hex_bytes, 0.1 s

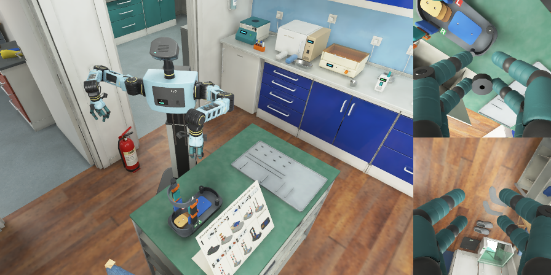R -652 1021 1320, 0 100 0, 92 0 -38, 37, tips 19 -27 132, 19 27 131, -19 27 131, -19 -27 131. L -52 935 918, 0 100 0, 12 0 99, 20, tips 19 18 131, 19 -18 131, -19 -18 131, -19 19 131. Base. Camera 1314, 0 67 74, 100 1 0

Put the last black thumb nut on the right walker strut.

800800800800800800AAC800800800800800800800800800800800800800800800800800800D098008008008008008008008008008008008008597D280F
